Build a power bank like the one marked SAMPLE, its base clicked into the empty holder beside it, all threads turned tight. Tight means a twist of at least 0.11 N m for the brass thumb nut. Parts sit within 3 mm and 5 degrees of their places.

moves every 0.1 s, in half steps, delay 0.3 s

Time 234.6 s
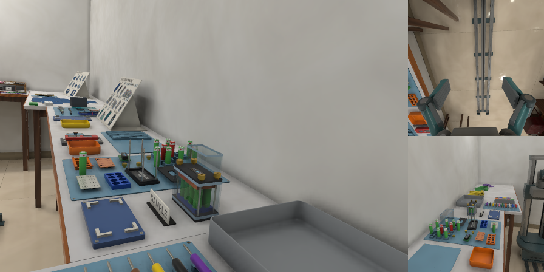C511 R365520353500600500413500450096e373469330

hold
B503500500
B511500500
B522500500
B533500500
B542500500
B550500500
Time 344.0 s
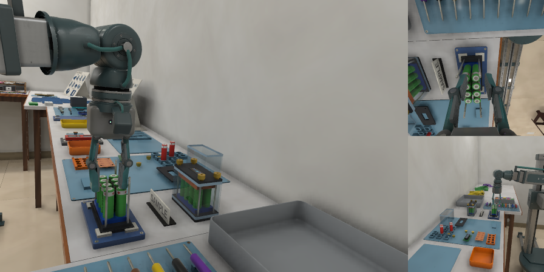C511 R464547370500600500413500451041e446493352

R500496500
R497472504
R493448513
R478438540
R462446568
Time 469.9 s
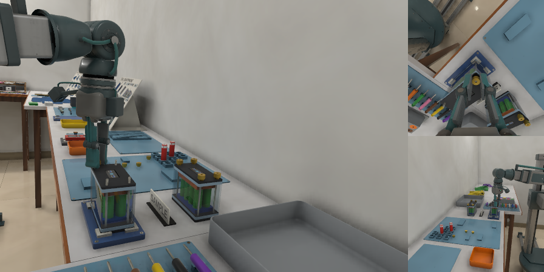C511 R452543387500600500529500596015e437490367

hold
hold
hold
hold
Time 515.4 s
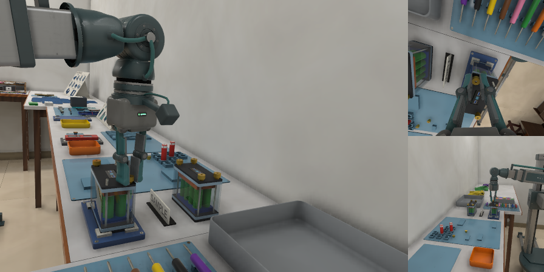C511 R473543369500600500427500431014e455490352

R500500500500636500500
R501500502500636500500
R501500502500636500500
R501500502500636500500
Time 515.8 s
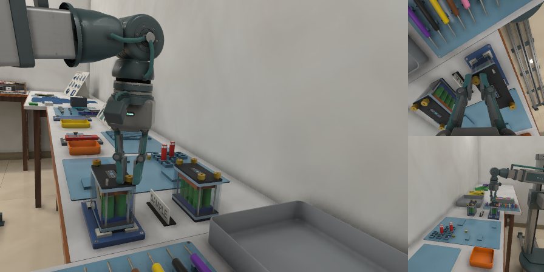C511 R473543369500600500400500507014e454490352

R500500500500636500500
R500500500500636500500
R500500500500636500500
R500500500500634500500
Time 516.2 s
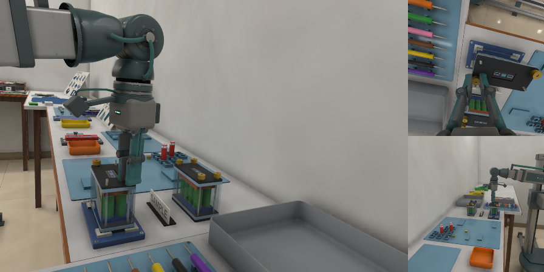C511 R473543369500600500437500578014e454490353

R500500500500634500500
R500500500500636500500
R500500500500636500500
R500500500502636499500
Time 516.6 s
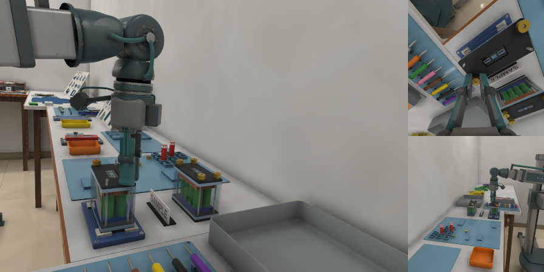C511 R473543369500600500515500599014e454490353

R500500500502636499500
R500498500500636500500
R500498500500636500504
R500498500500630500500
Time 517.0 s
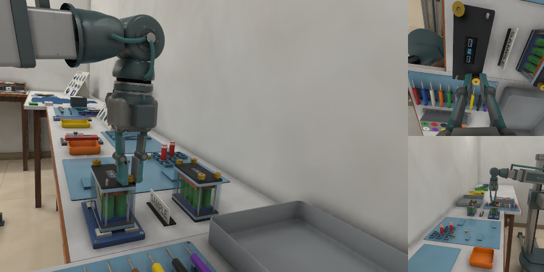C511 R473543369500600500582500557014e455490353

R500498500500590500500
R500498500500546500500
R500498500500516500500
hold
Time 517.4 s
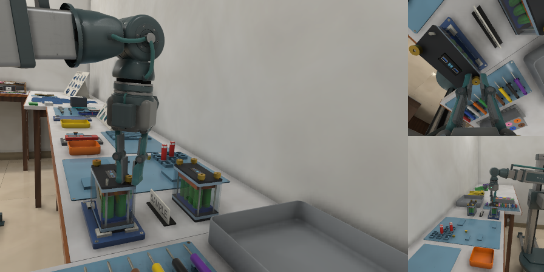C511 R473543369500600500598500479014e455490352

hold
hold
hold
hold
